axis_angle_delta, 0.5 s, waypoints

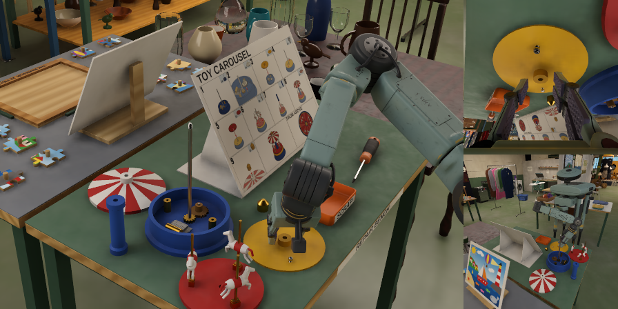R 542 192 41, 37 -37 -85, 71 71 0, 44. Base. Camera -20 1034 835, 55 -65 -52, -74 -67 4

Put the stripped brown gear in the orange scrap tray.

position: -1.1 0.4 2.8; rotation: 0.03 0.04 -1.00 8.3; gripper: 3.1
base: 0.0 0.0 0.0
